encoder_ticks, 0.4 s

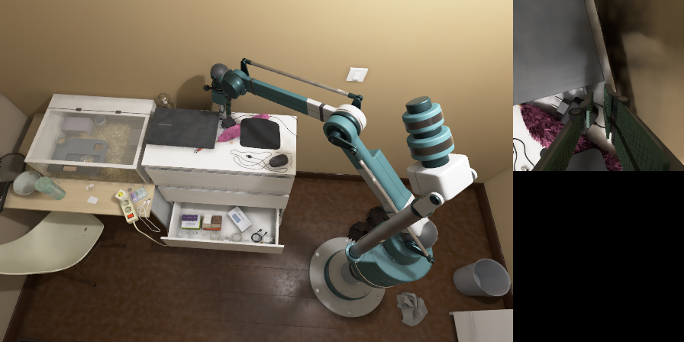R joints -55 54 107 0 90 162, 663 901 1032, 0 0 -100, 96 -29 0, 19. Torso joints 196. Camera -350 680 2437, 43 2 -90, 7 -100 1
1424,2660,3264,2050,3074,3886,19,196

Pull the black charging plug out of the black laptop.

1412,2646,3285,2049,3074,3898,19,196
